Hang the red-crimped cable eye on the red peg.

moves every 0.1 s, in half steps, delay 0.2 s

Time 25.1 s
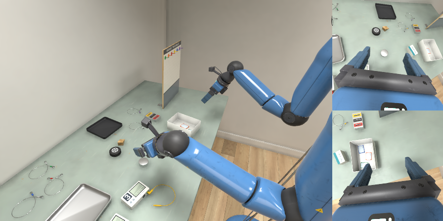C532 R561627485458585532554495584094e631602406 L485625384458562566579489561094e579603307

hold
B501500497
B505501488
B509502477
B514502466
B518502456
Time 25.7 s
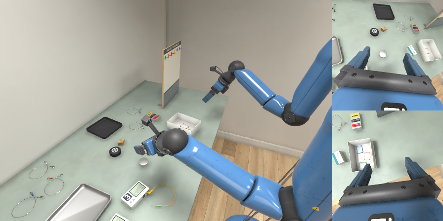C532 R564626487459585533556495583094e632602406 L485625388459562567580489559094e577603308

B522503446
B524504438
B527504432
B529503428
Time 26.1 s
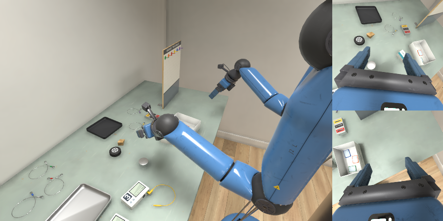C532 R580627500465585540570495572094e634602408 L486625416472562573589489544094e563603323

B530503426
B530504425
B529504426
B528503428
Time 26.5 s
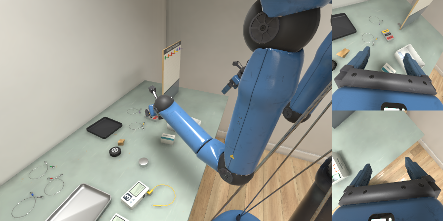C532 R603627511474585546582495556094e637602411 L493625448487562577596489525094e552603338

B526503433
B524503440
B521503447
B517503456
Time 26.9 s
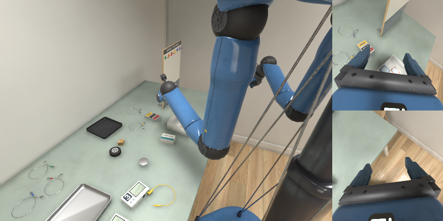C532 R629627518484585550593495537094e640602412 L508625480504562578599489504094e542603360

B513503467
B509502478
B504501490
hold
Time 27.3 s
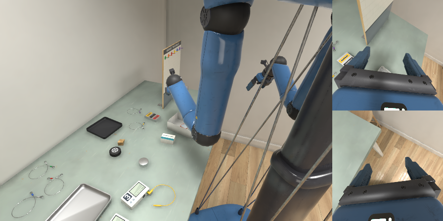C532 R644627520491585552597495526094e643602413 L520625497513562577599489492094e538603375

hold
L500498498
hold
hold
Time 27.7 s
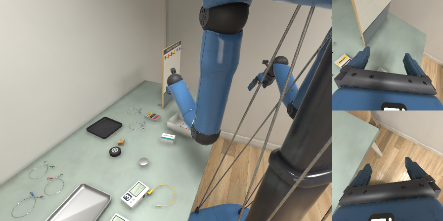C532 R646627519491585552597495525094e643602413 L521625497514562577599489491094e537603377

hold
hold
hold
L483502485496504506460
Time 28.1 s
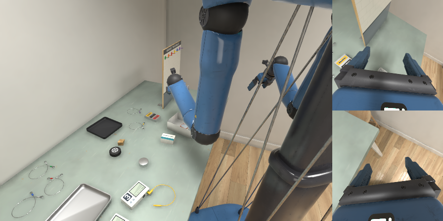C532 R645627519491585552597495525094e643602413 L521625497514562577599489491094e537603377

L460508469491506511460
L437512454487510517460
L422514445483512521460
L414514440482514523460
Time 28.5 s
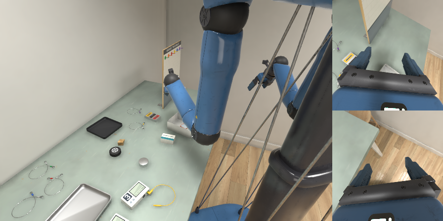C532 R646627519491585552597495525094e643602413 L515626493513567574599494488080e537603377

L412514438482514525463
L412512438482514525500
L412512438482514523500
L412512436482514523500
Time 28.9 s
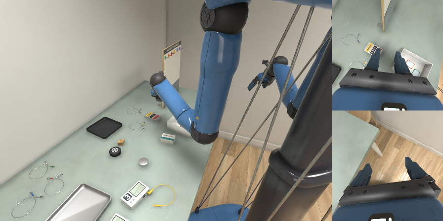C532 R645627519491585552597495525094e643602413 L496629479507577563597510477033e537603378

L412510436484514523500
L414508434484514523500
L414508432482514523500
L414508432482516523500
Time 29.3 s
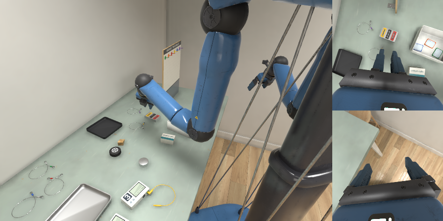C532 R645627519491585552597495525094e643602413 L477632465500585553591522465022e534603381

L414506432485516521500
L414504432485514521500
L417504430483516521500
L417504430483516521500
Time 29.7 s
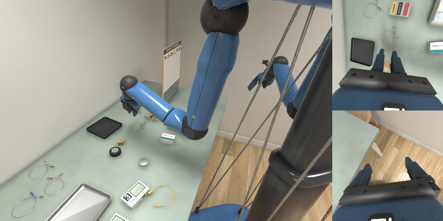C532 R646627519491585552597495525094e643602413 L458633450492590544581531451022e529602383

L417504430483516519500
L419504428483516519500
L417502428483516519500
L417502430483516517500
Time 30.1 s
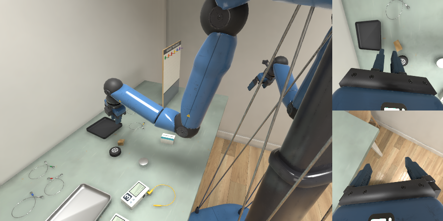C532 R645627519491585552597495525094e643602413 L437634432482593533567536436022e519601385

L419500430483516515500
L419500428483516515500
L419500428483516515500
L419500428483516515500
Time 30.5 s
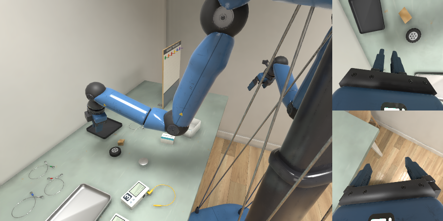C532 R645627519491585552597495525094e643602413 L421635418476594525556535425022e512599384

L421498428483518513500
L421498428481518513500
L421498426479518513500
L423498427479520511500
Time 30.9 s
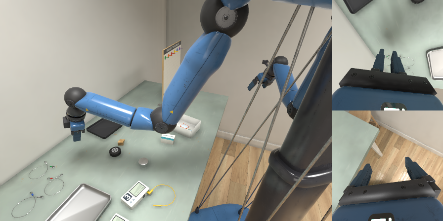C532 R645627519491585552597495525094e643602413 L401635400468594516540528413022e498594382

L425500427479520511500
L431504431477522510500
L440510440475524510500
L455514457477522510500
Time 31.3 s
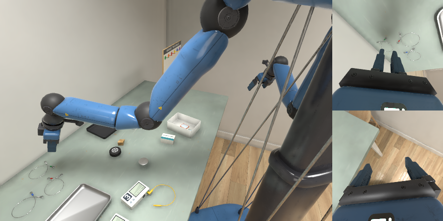C532 R645627519491585552597495525094e643602413 L386635386464593507525517405022e488588379

L472518476481520507500
L487516491486514505500
L494512500492508503500
L500508502496504502500
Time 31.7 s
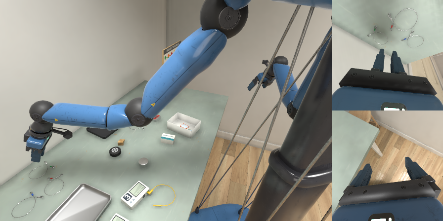C532 R645627519491585552597495525094e643602413 L377639377459591499508503400022e481584378

hold
hold
hold
R500504500 L500504500
R500516500e500516500 L500516500e500516500
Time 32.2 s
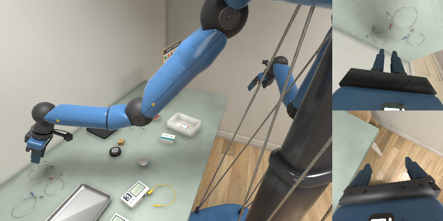C532 R645627519491585552597495525094e643602413 L377640378458591498506500400022e481584378

R500532500e500534500 L500530500e500534500
R500544500e500542498 L500544500e500542500
R500550500e500542496 L500550500e500540500
R500546500e500540498 L500546500e500540500
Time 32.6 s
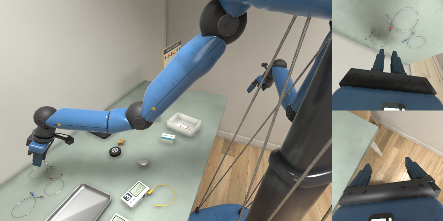C532 R645632519491585552597495525094e643606413 L377645378458591498506500400022e481587378

R500538500e500540500 L500538500e500540500
R500538500e500540500 L500538500e500540500
R500536500e500540500 L500536500e500540500
R500526500e500540504 L500524500e502540500
